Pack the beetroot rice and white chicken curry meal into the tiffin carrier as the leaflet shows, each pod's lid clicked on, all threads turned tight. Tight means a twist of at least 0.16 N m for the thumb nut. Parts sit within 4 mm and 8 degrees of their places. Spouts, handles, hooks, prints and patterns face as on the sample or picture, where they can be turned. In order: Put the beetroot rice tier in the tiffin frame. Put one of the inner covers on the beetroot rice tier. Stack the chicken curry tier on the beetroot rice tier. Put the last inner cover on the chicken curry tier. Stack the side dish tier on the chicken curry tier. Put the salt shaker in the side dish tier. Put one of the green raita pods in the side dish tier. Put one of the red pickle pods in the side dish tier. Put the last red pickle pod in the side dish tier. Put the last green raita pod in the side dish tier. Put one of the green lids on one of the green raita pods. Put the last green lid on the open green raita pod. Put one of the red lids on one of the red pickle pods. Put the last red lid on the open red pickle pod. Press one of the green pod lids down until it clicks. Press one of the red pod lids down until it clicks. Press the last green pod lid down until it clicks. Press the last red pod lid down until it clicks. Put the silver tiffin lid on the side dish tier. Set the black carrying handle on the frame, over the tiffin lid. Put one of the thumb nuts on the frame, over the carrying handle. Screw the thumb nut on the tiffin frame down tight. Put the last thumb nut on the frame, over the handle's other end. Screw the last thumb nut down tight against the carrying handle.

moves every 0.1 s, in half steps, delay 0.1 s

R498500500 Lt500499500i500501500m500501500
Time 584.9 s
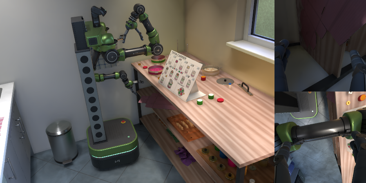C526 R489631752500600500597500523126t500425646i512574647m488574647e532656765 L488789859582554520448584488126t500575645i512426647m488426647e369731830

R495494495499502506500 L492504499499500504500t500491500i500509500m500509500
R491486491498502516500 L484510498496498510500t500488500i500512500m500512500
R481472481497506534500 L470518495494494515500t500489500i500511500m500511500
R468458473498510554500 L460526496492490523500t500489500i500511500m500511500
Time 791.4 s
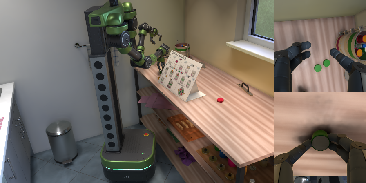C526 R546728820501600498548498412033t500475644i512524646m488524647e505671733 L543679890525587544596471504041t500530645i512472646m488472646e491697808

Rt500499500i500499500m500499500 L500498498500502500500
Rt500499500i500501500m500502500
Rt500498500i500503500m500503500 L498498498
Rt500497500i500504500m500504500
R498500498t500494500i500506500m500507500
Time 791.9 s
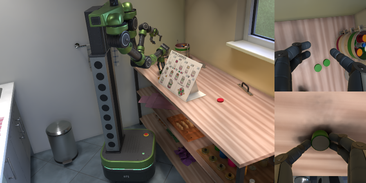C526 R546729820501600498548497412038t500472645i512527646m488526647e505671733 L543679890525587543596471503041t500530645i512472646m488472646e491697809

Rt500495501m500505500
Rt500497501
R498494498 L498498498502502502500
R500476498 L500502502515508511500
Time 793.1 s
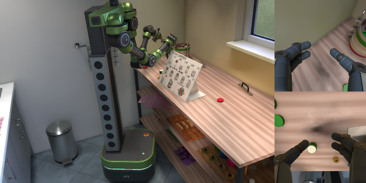C526 R569703815508599507536504407048t500467646i512532646m488532647e514667731 L549679893516561578589525462041t500530645i512472646m488472646e491698802

R612394439514520487500 L534490485546546541500
R608396430512520487500 L535492480543544540500
R605398424512520487500 L536494476541544538500
R599402416512520487500 L537494472539544537500
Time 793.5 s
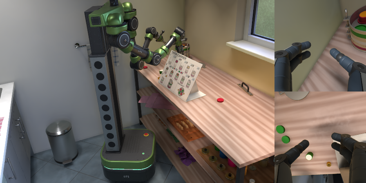C526 R590684804517598514525509404048t500467646i512532646m488532647e523663727 L555677890526543587566558452041t500530645i512472646m488472646e491699798

R594404406511522485500 L536496470537544537500
R590408397509522486500 L536498468534542536500
R585412390507522486500 L536500466532542534500
R579418381508522488500 L535502462532542534500
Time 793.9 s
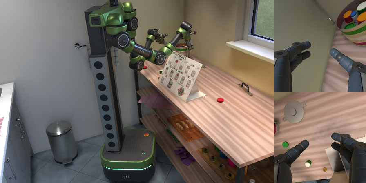C526 R608667787527595518513515402048t500467646i512532646m488532647e531660720 L563677885541531586537581454041t500530645i512472646m488472646e490700795

R573422374508524488500 L534504460529542533500
R565430365506524489500 L532508458529540533500
R556438359506524489500 L530510457527540531500
R548448353504524489500 L527512455527540531500
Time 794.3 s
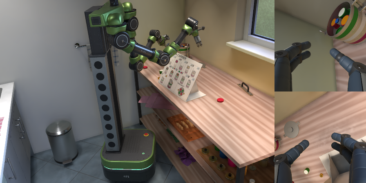C526 R620655767535592518502518402048t500467646i512532646m488532647e538659710 L569677879555526580511592463041t500530645i512472646m488472646e488700792

R541458346502526491500 L527512453527542531500
R529470340501526494500 L524516450526542533500
R521480338501526494500 L522518448526542533500
R510492336501526496500 L519522447524542534500
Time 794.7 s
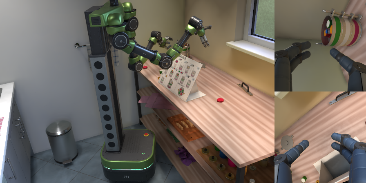C526 R629646737543589513486521403048t500467646i512532646m488532647e542660698 L575681869570526566481597482041t500530645i512472646m488472646e487700790

R500504336500528498500 L517522447524542534500
R488518337500528500500 L515526446524542534500
R476528339498528502500 L511528445524544534500
R465540344499528504500 L506532441524546536500
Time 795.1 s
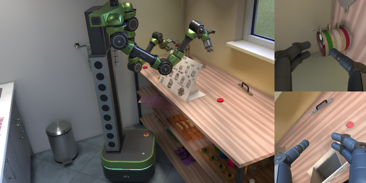C526 R629648707546589506470522407048t500467646i512532646m488532647e541665684 L579686860579533551459591504041t500530645i512472646m488472646e485700788

R456548350500526508500 L504532440522546536500
R445556356498526511500 L499534439522548538500
R436562362498526511500 L495536438522550538500
R425570371499526513500 L487540439523550540500
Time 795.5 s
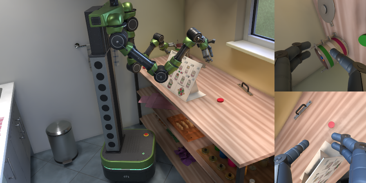C526 R621657680542591498454520413048t500467646i512532646m488532647e534673672 L580692848582546533444577531041t500530645i512472646m488472646e483700787

R417574379501526514500 L483542440521552542500
R407576389501526516500 L475542442522552544500
R400578397503526516500 L469544443522554544500
R392580408504526518500 L463544442520556547500
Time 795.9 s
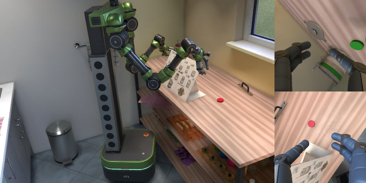C526 R606671658533594493439516422048t500467646i512532646m488532647e521683664 L576700837575564514441555559041t500530645i512472646m488472646e480700785

R384582418504526518500 L458542446520556547500
R376582428504524520500 L451540451521556549500
R372580437506524519500 L443538455519558551500
R367576451509524521500 L436536458518558554500
